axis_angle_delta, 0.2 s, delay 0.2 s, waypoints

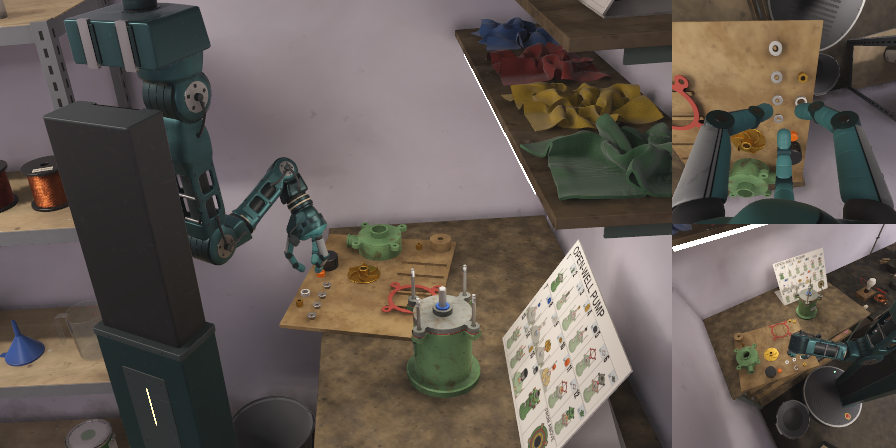R 329 -100 122, 0 -1 -100, 30 95 -1, 31, tips 0 -24 152, 21 12 152, -21 12 152. Base. Camera -928 -946 1041, 75 46 -47, 48 -87 -8

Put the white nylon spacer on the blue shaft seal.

position: 1.3 3.7 -6.9; rotation: 0.20 -0.14 -0.97 2.1; gripper: 3.0; thumb: 0.0 0.1 -0.1; index: 0.0 0.0 0.0; middle: 0.0 -0.1 0.0
base: 0.0 0.0 0.1
